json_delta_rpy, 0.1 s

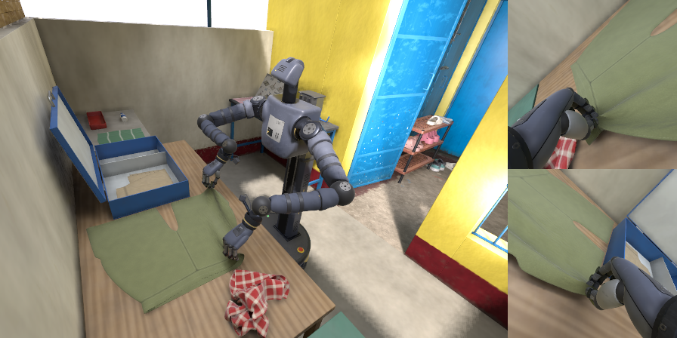R 481 -2 65, 0 0 -100, 100 1 0, 0, tips 17 43 122, 20 58 125, 4 59 125, -12 53 122, -27 55 109. L 579 394 38, 0 0 -100, -100 -1 0, 0, tips 15 -46 121, 19 -58 126, 4 -55 124, -12 -51 122, -28 -53 109. Base. Camera 904 948 806, -49 -70 -52, -84 54 7

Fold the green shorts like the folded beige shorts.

{"right": {"position": {"x": 5.4, "y": 0.0, "z": 10.1}}, "left": {"position": {"x": 1.9, "y": -0.1, "z": 3.6}}}
